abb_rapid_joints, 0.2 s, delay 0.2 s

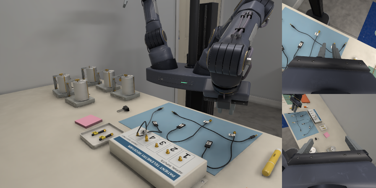R joints -20 -24 -8 107 1 52 121, 388 -204 471, 68 43 -59, 71 -58 40, 110. L joints 25 61 17 48 -31 107 7, 486 372 95, -60 -14 -79, -23 97 0, 21. Torso joints 521. Camera 1085 553 346, -72 -62 -32, -65 76 -4
T_ROB_R: MoveAbsJ [-20.2,-23.8,-7.8,106.6,0.5,51.9,121.2], vmax, fine, tool0;
T_ROB_R: g_MoveTo 110.0;
T_ROB_L: MoveAbsJ [25.2,61.0,16.7,48.0,-31.1,107.3,7.4], vmax, fine, tool0;
T_ROB_L: g_MoveTo 20.5;
Set_torso [521.1];

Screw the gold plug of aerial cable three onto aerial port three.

T_ROB_R: MoveAbsJ [-20.2,-23.8,-7.8,106.5,0.5,51.9,121.2], vmax, fine, tool0;
T_ROB_L: MoveAbsJ [28.9,67.7,14.2,45.2,-32.6,111.1,3.3], vmax, fine, tool0;
